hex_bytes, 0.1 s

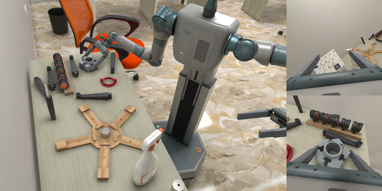R -290 1058 1414, -65 61 -45, -57 0 82, 128. L 433 626 554, -99 7 -15, -11 41 90, 128. Base. Camera 1092, 6 68 73, 100 -9 0

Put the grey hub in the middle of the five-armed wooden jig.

8008008008078048094C1800800800800800800000800800800
